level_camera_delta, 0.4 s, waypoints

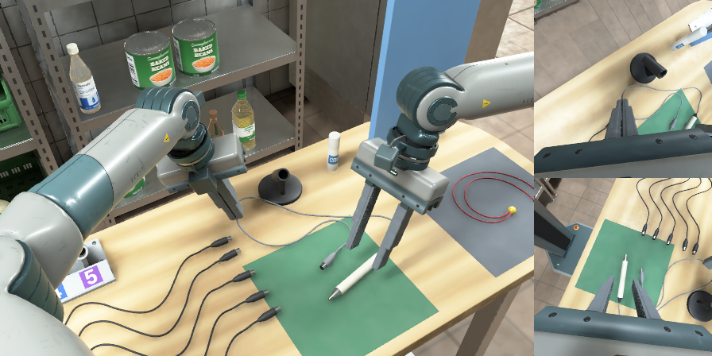R 140 660 511, -25 94 -23, -67 0 74, 42. L -74 680 619, 28 95 16, 96 -29 4, 1. Camera 718, -2 70 72, 100 3 0

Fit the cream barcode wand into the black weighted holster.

R500541501500501501500 L500500500500500500499
